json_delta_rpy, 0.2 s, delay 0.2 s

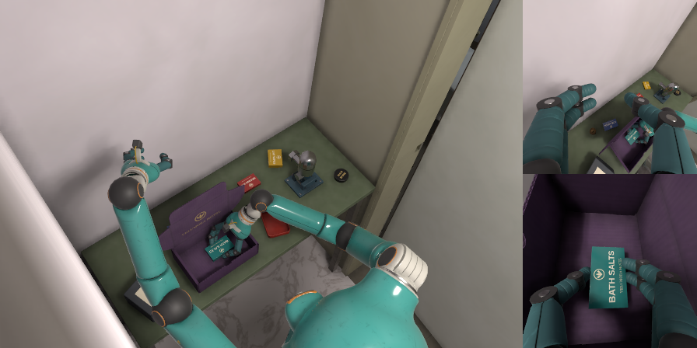R 529 -69 27, 20 62 -76, 98 -16 13, 43, tips 0 -34 145, 12 24 146, -12 28 147. L 666 15 504, 50 -63 -59, -78 -63 0, 40, tips 0 29 146, 12 -27 147, -12 -27 147. Base. Camera -45 416 1660, 34 -41 -85, -73 -68 3

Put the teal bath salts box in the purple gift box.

{"right": {"position": {"x": 0.0, "y": 0.2, "z": 1.8}, "grip": 0.45, "thumb": {"thumb_x": 0.0, "thumb_y": -7.0, "thumb_z": 0.0}, "index": {"index_x": 0.0, "index_y": 9.1, "index_z": 0.0}, "middle": {"middle_x": 0.0, "middle_y": 7.8, "middle_z": 0.1}}, "left": {"grip": 0.32}}
